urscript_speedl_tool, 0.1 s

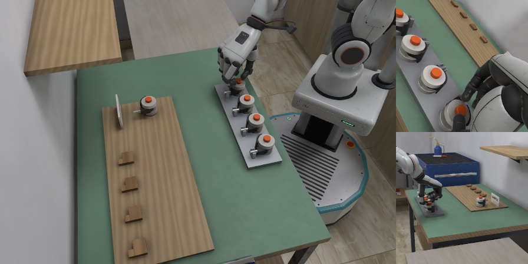R 135 764 872, -3 100 -3, -73 -4 -68, 14, tips 24 42 154, 24 92 157, 9 62 105, -14 57 94, -31 56 85. Base. Camera 827, -1 77 64, 100 1 0

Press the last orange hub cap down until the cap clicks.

speedl(in_tool([0.002, 0.007, 0.008, 0.00, 0.00, 0.00]), a=5)
rq_move(229)
set_thumb([0.000, 0.000, 0.000])
set_index([0.000, 0.000, 0.000])
set_middle([0.000, 0.000, 0.000])
set_ring([0.000, 0.000, 0.000])
set_little([0.000, 0.000, 0.000])
set_base([0.000, 0.000, 0.00])
